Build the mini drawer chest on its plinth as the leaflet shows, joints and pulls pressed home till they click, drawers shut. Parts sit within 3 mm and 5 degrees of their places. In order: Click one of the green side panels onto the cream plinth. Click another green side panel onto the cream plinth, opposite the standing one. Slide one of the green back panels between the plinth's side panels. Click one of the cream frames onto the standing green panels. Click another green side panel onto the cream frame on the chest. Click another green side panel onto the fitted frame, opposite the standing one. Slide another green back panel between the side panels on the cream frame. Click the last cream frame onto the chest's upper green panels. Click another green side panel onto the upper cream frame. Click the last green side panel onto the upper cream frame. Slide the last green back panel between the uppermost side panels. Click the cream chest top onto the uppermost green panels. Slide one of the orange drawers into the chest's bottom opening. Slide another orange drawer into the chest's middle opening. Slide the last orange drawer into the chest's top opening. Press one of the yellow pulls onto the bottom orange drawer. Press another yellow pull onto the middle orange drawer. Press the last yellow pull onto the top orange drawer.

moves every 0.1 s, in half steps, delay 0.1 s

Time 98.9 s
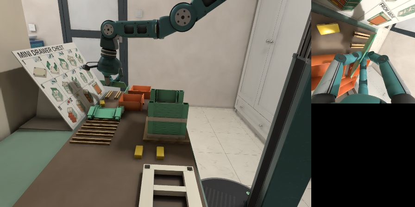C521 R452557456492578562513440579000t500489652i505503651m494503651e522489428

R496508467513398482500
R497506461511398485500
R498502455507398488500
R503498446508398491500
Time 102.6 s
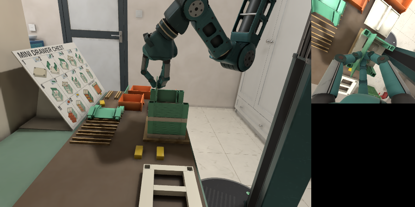C521 R503539392499597523600502498000t500489652i505503651m494503651e569517409

R500506500
R500510500
R500512500
R500512500
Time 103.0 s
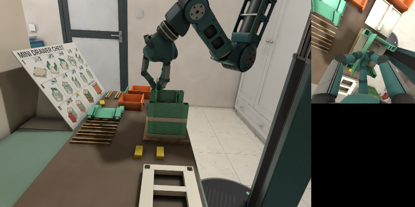C521 R503541392498597523600502498000t500489652i505503651m494503651e570517409

hold
hold
hold
hold
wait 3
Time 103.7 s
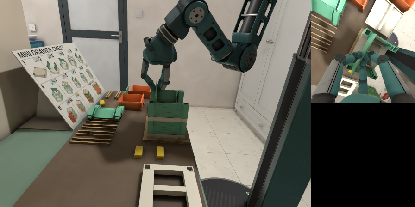C521 R503542392498597523600502498000t500489652i505503651m494503651e571518410

R500518500
R500538500
R502546501
R502540501
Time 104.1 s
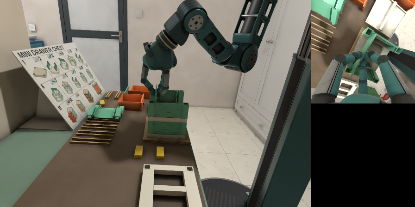C521 R503547392498597523600502498000t500489652i505503651m494503651e572518411

R500524500
R500508500
hold
hold
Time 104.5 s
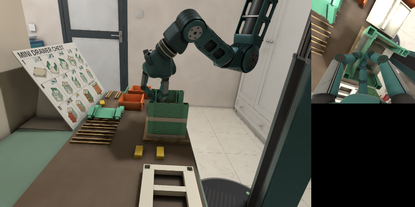C521 R503552392498597523600502498000t500489652i505503651m494503651e574518412

R500500500
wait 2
Rt500514493i484491489m516491490
Rt500501500i499500500m501500500
Rt500499500i501500500m499500500
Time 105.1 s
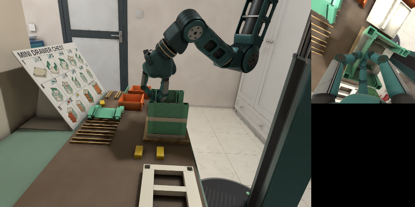C521 R503551392498597523600502498000t500489652i506503652m494503651e574518412

Rt500499499i501501499m499501499
Rt500499499i501501499m499501499
Rt500498499i502501499m498501499
Rt500493500i508505501m492505501
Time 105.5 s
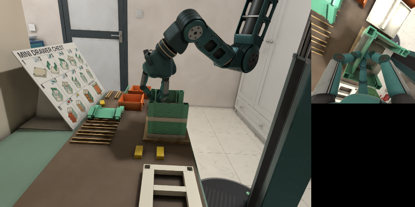C521 R503552392498597523600502498005t500486652i508505651m492505651e574518412

Rt500492500i509505501m490506501
Rt500496500m493504501
Rt500501500m497502501
R500486500t500502500
